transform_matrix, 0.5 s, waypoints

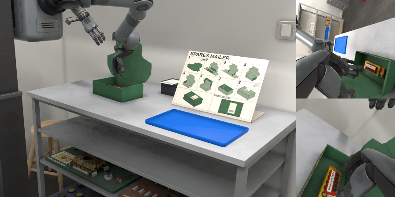R 561 -11 935, 2 2 -100, 28 96 2, 38, tips 17 19 124, 26 74 125, 6 74 125, -15 73 121. L 550 144 1092, 51 -20 -84, 46 89 7, 43, tips 17 -17 124, 26 -77 125, 6 -76 125, -15 -76 121. Base. Camera -716 -1286 1307, 74 62 -28, 65 -76 2
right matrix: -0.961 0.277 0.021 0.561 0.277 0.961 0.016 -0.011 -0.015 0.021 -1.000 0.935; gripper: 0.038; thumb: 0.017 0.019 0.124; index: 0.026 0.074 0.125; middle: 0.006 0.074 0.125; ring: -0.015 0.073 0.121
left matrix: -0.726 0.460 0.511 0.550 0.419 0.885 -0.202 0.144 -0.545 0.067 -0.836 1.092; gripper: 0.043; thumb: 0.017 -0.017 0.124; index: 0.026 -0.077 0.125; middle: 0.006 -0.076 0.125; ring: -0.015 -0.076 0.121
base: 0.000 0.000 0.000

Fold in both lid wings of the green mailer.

right matrix: -0.750 0.655 0.087 0.562 0.661 0.748 0.066 -0.044 -0.021 0.107 -0.994 0.967; gripper: 0.035; thumb: 0.017 0.021 0.123; index: 0.026 0.073 0.125; middle: 0.006 0.073 0.125
left matrix: -0.866 0.077 0.494 0.571 0.015 0.992 -0.127 0.144 -0.500 -0.103 -0.860 1.080; gripper: 0.033; thumb: 0.017 -0.018 0.124; index: 0.026 -0.074 0.125; middle: 0.006 -0.074 0.125; ring: -0.015 -0.073 0.121
